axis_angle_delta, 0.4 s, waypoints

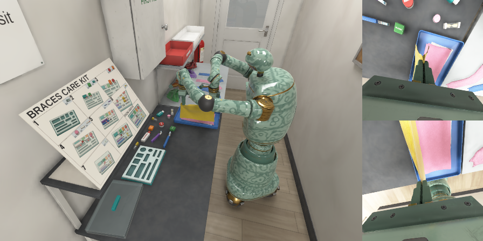R 402 83 169, -1 -1 -100, 0 -100 1, 2. L 598 85 170, -2 -3 -100, 1 -100 3, 2. Base. Camera 344 1214 887, 19 -78 -60, -97 -24 0

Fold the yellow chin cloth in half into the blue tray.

right position: 0.0 0.0 0.0; gripper: 0.0
left position: 0.0 0.0 0.0; rotation: -0.78 -0.57 -0.25 0.1; gripper: 0.3
base: 0.0 0.0 0.0
